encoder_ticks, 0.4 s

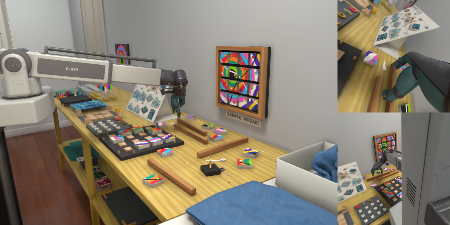R joints -4 80 197 41 -73 -95, 725 163 888, 10 4 -99, 6 100 5, 73, tips 15 4 122, 24 91 122, 7 91 123, -9 32 79, -18 32 70. Torso joints 704. Base. Camera 367 -1246 1289, 21 94 -26, 97 -23 -4
2007,2955,197,2513,1214,968,73,15,4,122,24,91,122,7,91,123,-9,32,79,-18,32,70,704,0,0,2048

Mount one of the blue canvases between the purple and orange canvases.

1917,2963,231,2453,1379,1138,73,15,3,122,24,91,123,7,91,123,-9,32,78,-18,32,71,704,0,0,2048
